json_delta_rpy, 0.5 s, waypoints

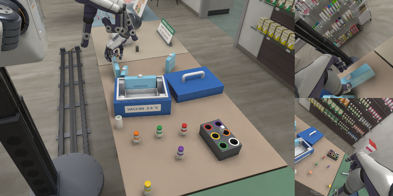R 342 -387 498, 0 0 -100, 100 0 0, 72, tips 15 -12 123, 15 105 124, 6 44 74, -10 40 67, -21 39 60. L 411 201 118, 0 0 -100, 100 0 0, 39, tips 15 -20 124, 24 -73 125, 6 -73 125, -10 -40 66, -22 -39 59. Base. Camera 295 -889 728, 20 75 -64, 96 -27 -1

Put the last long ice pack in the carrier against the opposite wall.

{"right": {"position": {"x": 0.3, "y": 0.0, "z": -0.1}, "grip": 0.76, "thumb": {"thumb_x": -0.2, "thumb_y": 0.3, "thumb_z": 0.1}, "index": {"index_x": -0.1, "index_y": 0.3, "index_z": 0.5}, "middle": {"middle_x": 0.0, "middle_y": 0.0, "middle_z": -0.1}, "ring": {"ring_x": -0.1, "ring_y": 0.1, "ring_z": -0.3}, "little": {"little_x": -0.7, "little_y": 0.5, "little_z": 0.7}}, "left": {"position": {"x": 0.2, "y": 1.3, "z": -23.7}, "grip": 0.21, "thumb": {"thumb_x": 0.1, "thumb_y": -8.7, "thumb_z": 0.0}, "index": {"index_x": 0.0, "index_y": 11.1, "index_z": 0.0}, "middle": {"middle_x": 0.0, "middle_y": 10.2, "middle_z": 0.0}, "ring": {"ring_x": -0.1, "ring_y": 0.0, "ring_z": -0.3}, "little": {"little_x": 0.2, "little_y": 0.0, "little_z": 0.1}}, "base": {"forward": 0.0, "left": 0.6, "turn_left": 0.0}}
